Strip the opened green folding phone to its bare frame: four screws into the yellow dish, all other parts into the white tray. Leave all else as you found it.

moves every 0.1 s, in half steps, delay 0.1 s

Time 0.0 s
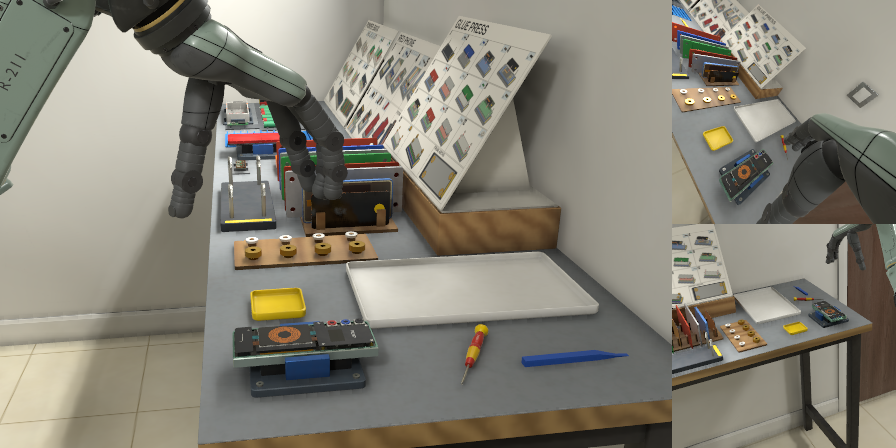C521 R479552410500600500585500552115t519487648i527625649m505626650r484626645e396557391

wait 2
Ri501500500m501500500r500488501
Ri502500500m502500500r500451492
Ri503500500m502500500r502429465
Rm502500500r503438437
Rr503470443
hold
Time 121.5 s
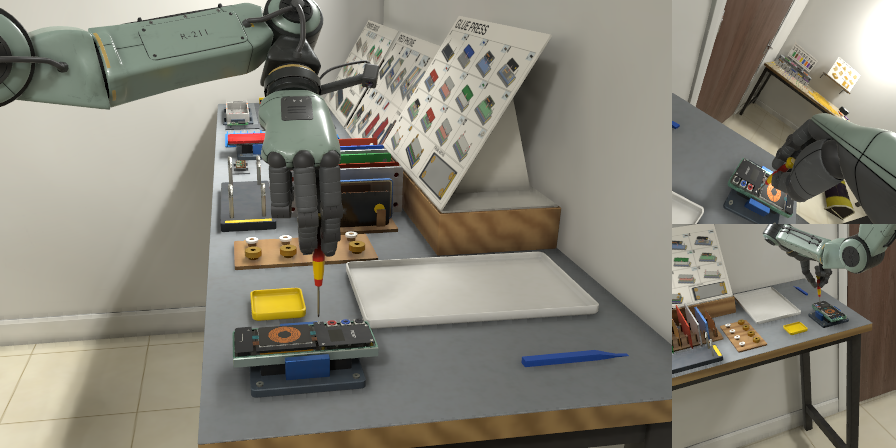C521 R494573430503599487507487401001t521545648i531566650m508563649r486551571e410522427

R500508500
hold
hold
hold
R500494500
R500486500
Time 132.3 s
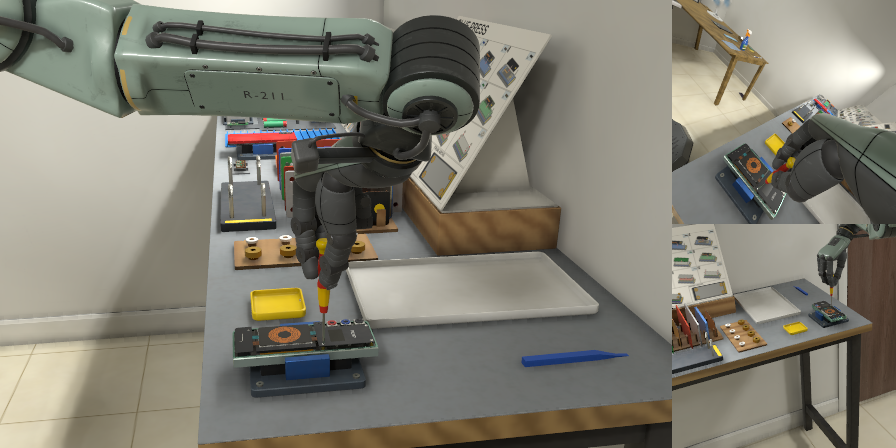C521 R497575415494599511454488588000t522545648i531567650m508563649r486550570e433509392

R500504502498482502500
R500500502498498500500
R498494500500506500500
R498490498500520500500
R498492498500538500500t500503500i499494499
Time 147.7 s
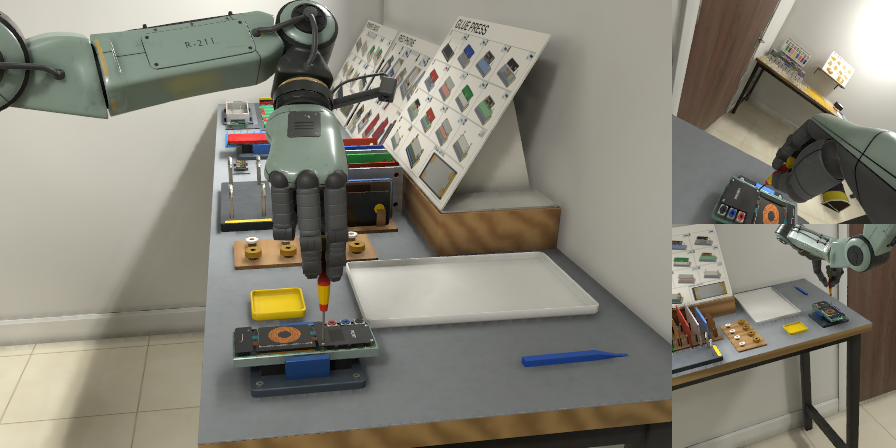C521 R496575418502599487500486401001t521544648i531566650m508563649r486550571e411523422

Rt501505499i499495498
Ri499494498
Rt501506498r500500499
Ri498494498
hold
R498502500500494500500t501505499r500501499
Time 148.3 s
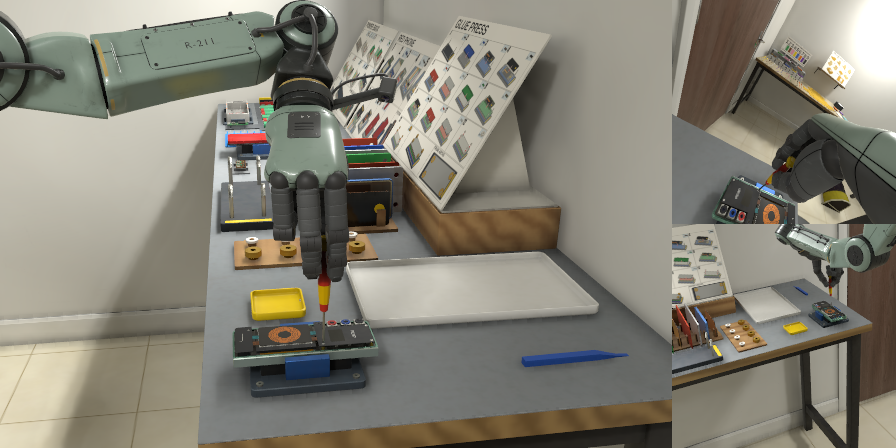C521 R496575418502599487500487401001t521545648i531566650m508563649r486550570e411523422

R498502498500474500500
R496502498500452500500
R494502498500432500500
R492504498500420498500
R492504496500420498500
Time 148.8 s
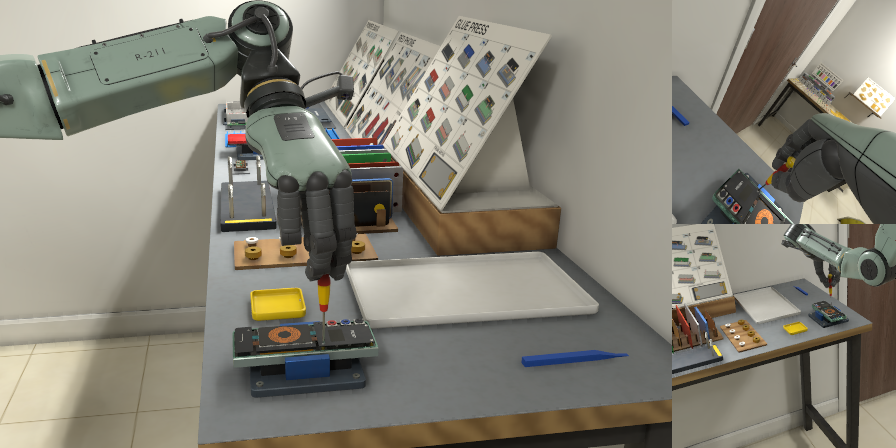C521 R495575418507599488540487409001t521545648i531566650m508563649r486551570e400530417

R494504496502426500500
R498504496502428500500
R498504496500432498500
R496502494500440498500
R496502494502444498500
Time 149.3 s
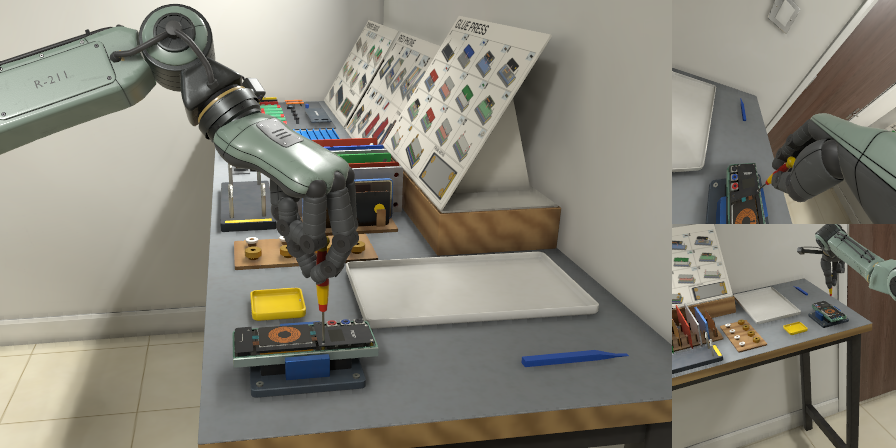C521 R494575417512599495588487455001t521545648i531566650m508563649r486551570e379537406

R500504496502446498500
R500504496500446498500
R500504494500448500500
R500504494502448500500
R502502496502448500500
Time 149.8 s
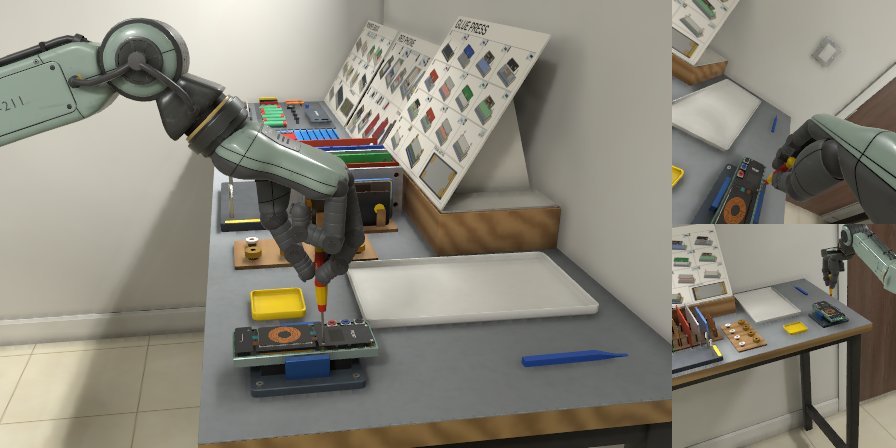C521 R494575417513599502599487504001t521545648i531566650m508563649r486551570e373538401

R502504496500448500500
R502504496500446500500
R502502496502444500500
R502504496502444500500
R504504494500442500500
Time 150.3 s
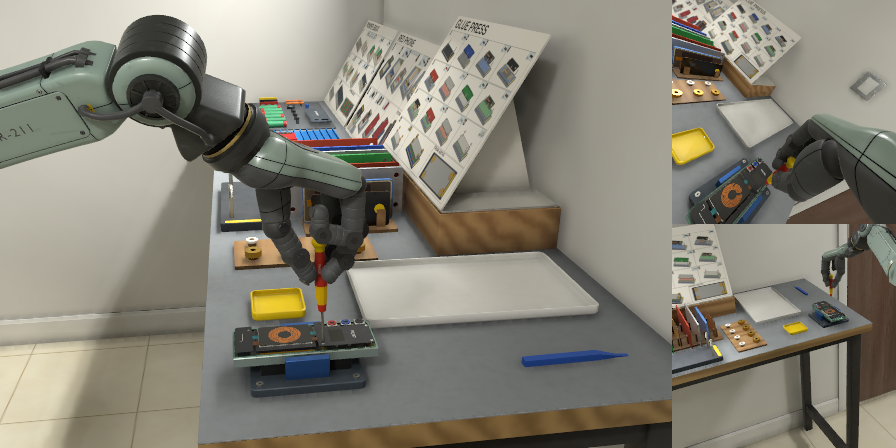C521 R494575416511599509585486552001t521545648i531566650m508563649r486551570e380537399

R504504496500434502500
R506504496500426502500
R506504496502424502500
R506502498502424502500
R506502498500426502500
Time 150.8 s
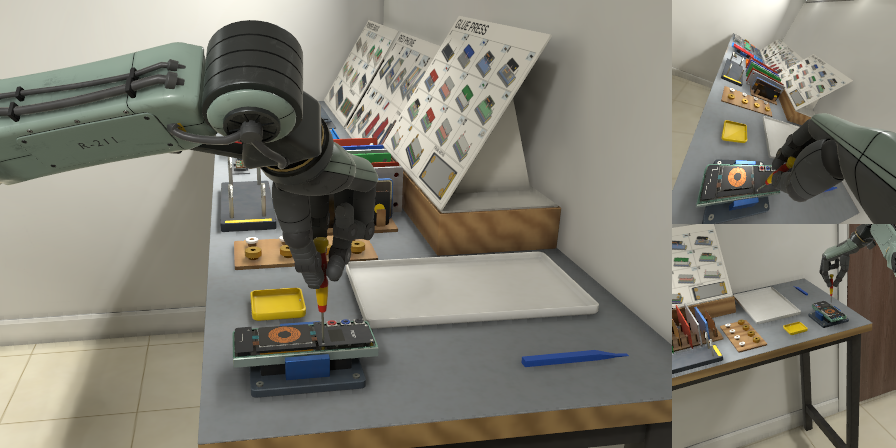C521 R495575415504599513535486593001t521545648i531566650m508563649r486551570e400531393

R506502500500428502500
R506504500500436502500
R504504500500440502500
R504502502498442502500
R504502502498446500500
